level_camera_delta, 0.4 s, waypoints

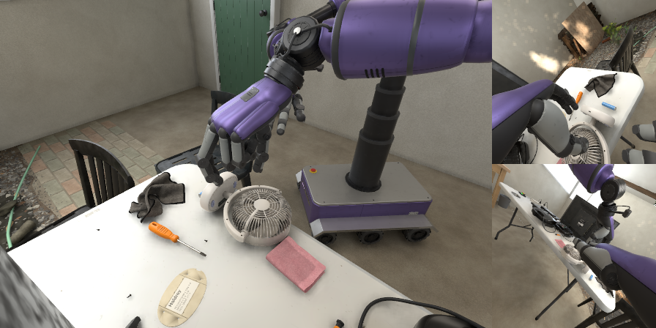R 118 472 840, -9 95 -31, -26 -32 -91, 52, tips 97 182 130, 47 251 169, 7 268 178, -31 253 170, -70 215 149. L -30 413 549, -3 100 -7, 92 5 39, 90, tips 26 -24 217, 41 -140 219, 11 -140 219, -17 -70 115, -37 -69 104. Camera 566, -1 58 81, 100 2 0

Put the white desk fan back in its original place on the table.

R500500500t500500500i500500500m500500500l500500500 L545518462506508503501t500500500i500500500m500500500r500500500l500500500
